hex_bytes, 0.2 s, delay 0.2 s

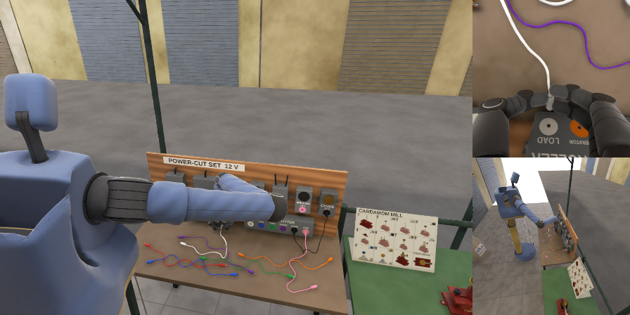R -104 1147 1322, 3 99 13, -98 0 21, 3, tips 0 -16 159, 15 6 160, -15 13 161. Base. Camera 1197, -1 46 89, 100 1 0

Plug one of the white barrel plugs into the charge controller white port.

7E47FF800800800800FFF800800800800800800800800800800800800
